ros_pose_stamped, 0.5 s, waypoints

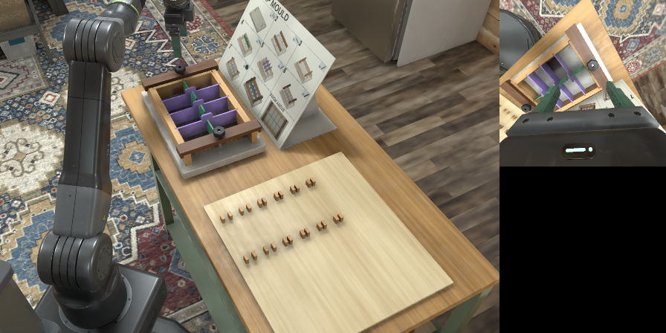R 727 31 215, 0 0 -100, 97 24 0, 90. Base. Camera -395 -523 1084, 63 20 -75, 30 -96 -1
pose: {position: {x: 0.7274, y: 0.0313, z: 0.2151}, orientation: {x: -0.617, y: -0.787, z: -0.002, w: 0.002}}
gripper: {position: 0.0897}
base: {forward: 0.0000, left: 0.0000, turn_left: 0.000}

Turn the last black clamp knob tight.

pose: {position: {x: 0.7212, y: 0.0267, z: 0.2161}, orientation: {x: -0.604, y: -0.797, z: -0.003, w: 0.001}}
base: {forward: -0.0001, left: -0.0001, turn_left: 0.000}
